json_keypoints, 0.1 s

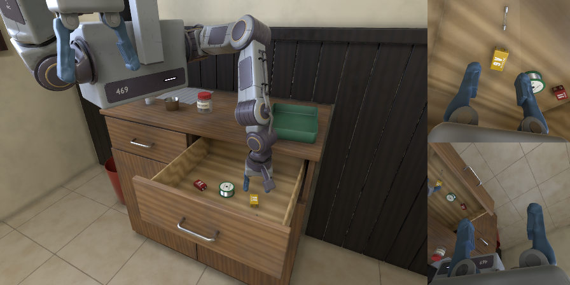R 377 -237 485, 0 0 -100, 0 -100 0, 72. L 397 120 82, -9 11 -99, -79 -61 0, 47. Base. Camera 714 -362 548, -63 61 -48, 71 71 -2
{"right": {"points": [377.4, -236.7, 604.8, 377.3, -190.8, 484.7, 377.3, -282.8, 484.8]}, "left": {"points": [407.6, 107.1, 201.3, 370.8, 99.8, 82.5, 423.4, 140.6, 82.4]}, "base": [0.0, 0.0, 0.000]}

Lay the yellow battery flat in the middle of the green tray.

{"right": {"points": [377.4, -236.8, 604.8, 377.4, -190.8, 484.8, 377.4, -282.8, 484.8]}, "left": {"points": [407.3, 107.2, 200.7, 371.5, 100.3, 81.7, 423.3, 140.3, 81.8]}, "base": [-0.3, 0.2, 0.000]}
